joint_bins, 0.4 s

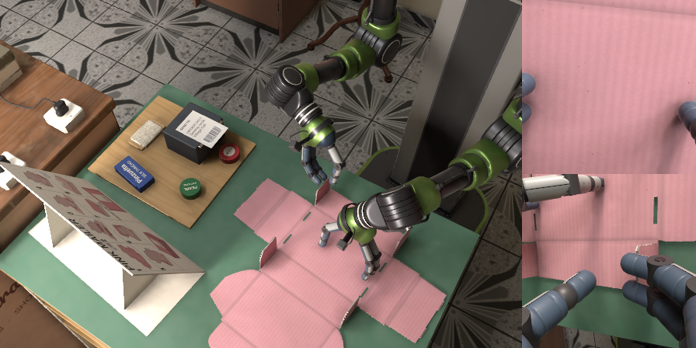R joints 9 -9 120 70 -96 94, 444 -101 908, 27 47 -84, 7 -88 -47, 18, tips 0 -18 145, 12 17 147, -12 17 147. L joints -17 7 97 33 -79 103, 546 31 819, 27 2 -96, 1 -100 -2, 109, tips 0 62 145, 12 -62 147, -12 -66 145. Torso joints 610. Base. Camera 1061 255 1989, -41 -37 -83, -63 78 -4

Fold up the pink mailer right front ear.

99 116 153 66 142 135 77 128 125 128 128 131 128 128 131 128 128 128 128 128 128 128 217 128 128 128 128 128 128 128 128 128 128 128 128 128
